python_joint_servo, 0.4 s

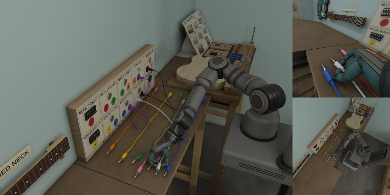R joints 39 80 65 123 34 -19 -77, 393 291 3, -20 51 -84, 85 52 11, 7, tips 15 25 91, 15 52 92, 5 37 63. Torso joints 588. Base. Camera 114 960 797, 37 -76 -53, -90 -43 -2
arm.servo_j([0.687, 1.396, 1.140, 2.148, 0.600, -0.330, -1.352])
arm.gripper.move(0.007)
arm.move_thumb(0.015, 0.025, 0.091)
arm.move_index(0.015, 0.052, 0.092)
arm.move_middle(0.005, 0.037, 0.063)
torso.move(0.588)
base.move(0.000, 0.000, 0.000)

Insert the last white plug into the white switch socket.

arm.servo_j([0.683, 1.396, 1.132, 2.142, 0.606, -0.323, -1.353])
arm.gripper.move(0.001)
arm.move_thumb(0.015, 0.030, 0.088)
arm.move_index(0.016, 0.044, 0.088)
arm.move_middle(0.005, 0.037, 0.061)
